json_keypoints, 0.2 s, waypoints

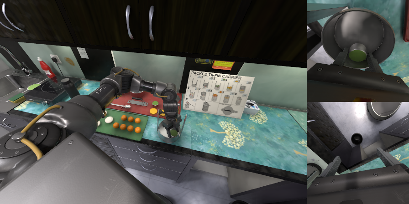R 355 -524 327, 0 0 -100, 0 100 0, 110. L 495 137 40, -10 -26 -96, 94 -35 0, 58. Base. Head 33 44. Camera 119 44 662, 61 39 -69, 54 -84 0
{"right": {"points": [355.4, -523.8, 447.3, 355.3, -588.7, 327.3, 355.3, -458.7, 327.3]}, "left": {"points": [506.4, 167.6, 155.4, 531.4, 123.2, 40.0, 458.4, 150.1, 40.1]}, "base": [0.0, 0.0, 0.000], "head": [0.570, 0.768]}

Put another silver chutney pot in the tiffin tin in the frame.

{"right": {"points": [355.3, -523.7, 447.4, 355.3, -588.6, 327.4, 355.3, -458.6, 327.4]}, "left": {"points": [506.6, 167.3, 169.1, 531.5, 123.1, 53.7, 458.5, 150.0, 53.8]}}
